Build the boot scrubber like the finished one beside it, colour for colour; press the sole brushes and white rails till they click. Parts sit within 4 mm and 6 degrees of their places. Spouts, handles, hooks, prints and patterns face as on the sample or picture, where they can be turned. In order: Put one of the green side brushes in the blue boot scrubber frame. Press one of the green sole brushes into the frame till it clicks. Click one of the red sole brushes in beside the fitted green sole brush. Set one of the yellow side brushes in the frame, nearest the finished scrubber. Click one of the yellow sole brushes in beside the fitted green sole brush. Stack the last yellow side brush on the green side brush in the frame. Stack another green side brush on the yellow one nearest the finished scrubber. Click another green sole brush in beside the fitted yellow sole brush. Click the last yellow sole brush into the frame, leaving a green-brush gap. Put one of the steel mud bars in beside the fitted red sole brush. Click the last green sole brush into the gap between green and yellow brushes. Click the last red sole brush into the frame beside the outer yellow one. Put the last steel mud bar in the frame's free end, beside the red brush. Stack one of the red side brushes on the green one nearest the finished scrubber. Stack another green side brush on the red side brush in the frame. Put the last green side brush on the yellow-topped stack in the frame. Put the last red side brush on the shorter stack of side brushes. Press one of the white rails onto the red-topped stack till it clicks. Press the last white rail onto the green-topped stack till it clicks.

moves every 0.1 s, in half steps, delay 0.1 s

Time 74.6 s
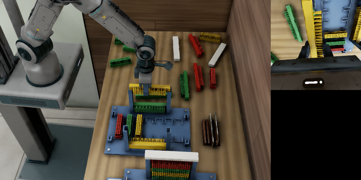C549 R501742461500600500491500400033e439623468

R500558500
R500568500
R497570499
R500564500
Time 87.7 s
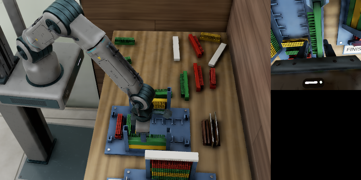C549 R497753417500600500492500400042e441635447

R509496596500494504500
R509504607500492506500
R505508613500492506500
R502508611502492504500
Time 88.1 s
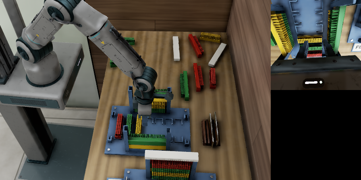C549 R498751437497600500497500400042e443630459

R498508611502494504500
R493508611500494506500
R491510610500492506500e508490546
R486510609500492504500e505490545
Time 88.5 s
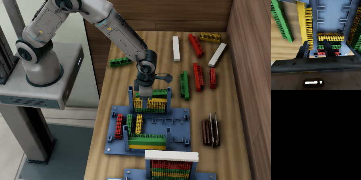C549 R498752460493600500501500400042e446628469

R482510609500492504500e506492547
R480512610500492504500
R477514609500492506500
R472516606500494506500
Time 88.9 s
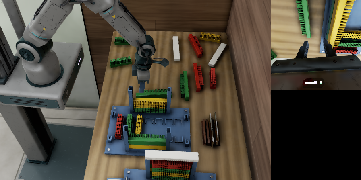C549 R494754483490600499507500400042e448627479

R469516603500494504500
R464516603500492504500
R462516604500492504500
R458516603500492506500
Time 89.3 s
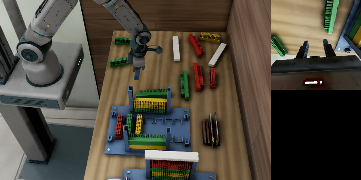C549 R488757504487599498512499401042e450627491

R454516601500494506500
R451516598500494504500
R450516594500494504500
R450516589500492504500
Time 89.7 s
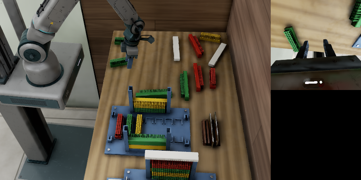C549 R479760525483599497517499401042e451629502

R455518576
R462520561501496502500
R473522541501496502500
R485520526
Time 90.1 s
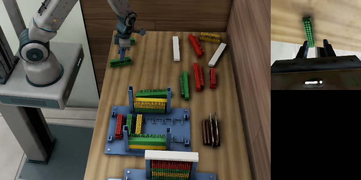C549 R470763540481598496521500402042e452631511

R494514511
hold
hold
R500502500
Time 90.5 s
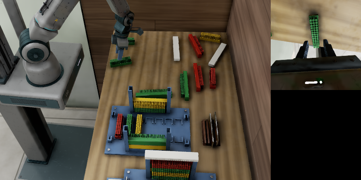C549 R469765542481598496522500402042e452632513

R501504502
R503512503
R505522502
R505542502
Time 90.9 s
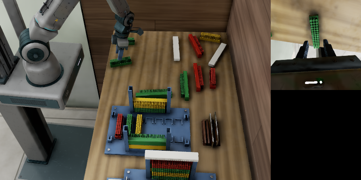C549 R469766542481598496521500402042e453633513

R503556501
R503554501
R503540501500500500500
R500522500
